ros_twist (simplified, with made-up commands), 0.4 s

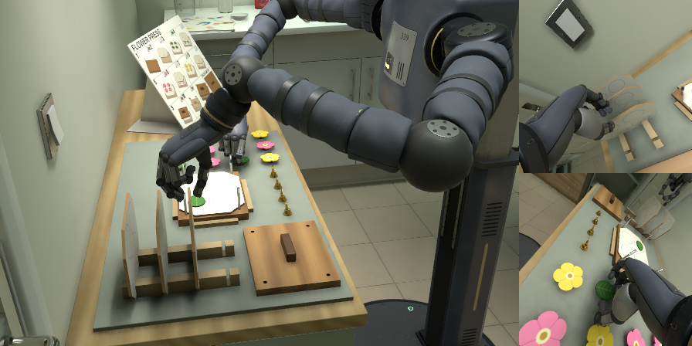R 448 -181 17, 0 0 -100, 21 98 0, 29, tips 16 16 107, 16 78 107, 6 43 74, -10 40 66, -22 39 59. L 592 252 182, 0 0 -100, -100 2 0, 15, tips 15 -32 125, 24 -61 125, 7 -62 126, -10 -40 66, -22 -39 60. Base. Camera 594 1087 635, -13 -88 -46, -99 17 -3

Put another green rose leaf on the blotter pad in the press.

right_twist: {linear: {x: 0.001, y: 0.000, z: -0.004}, angular: {x: 0.00, y: 0.00, z: 0.00}}
right_gripper: {position: 0.024}
right_thumb: {thumb_x: 0.003, thumb_y: 0.013, thumb_z: -0.003}
right_index: {index_x: 0.003, index_y: -0.011, index_z: -0.001}
right_middle: {middle_x: 0.000, middle_y: 0.000, middle_z: 0.000}
right_ring: {ring_x: 0.000, ring_y: 0.000, ring_z: 0.000}
right_little: {little_x: 0.000, little_y: 0.000, little_z: 0.000}
left_twist: {linear: {x: 0.000, y: 0.000, z: 0.000}, angular: {x: 0.00, y: 0.00, z: 0.00}}
left_gripper: {position: 0.015}
left_thumb: {thumb_x: 0.000, thumb_y: 0.000, thumb_z: 0.000}
left_index: {index_x: 0.000, index_y: 0.000, index_z: 0.000}
left_middle: {middle_x: 0.000, middle_y: 0.000, middle_z: 0.000}
left_ring: {ring_x: 0.000, ring_y: 0.000, ring_z: 0.000}
left_little: {little_x: 0.000, little_y: 0.000, little_z: 0.000}
cmd_vel: {linear: {x: 0.000, y: 0.000}, angular: {z: 0.000}}
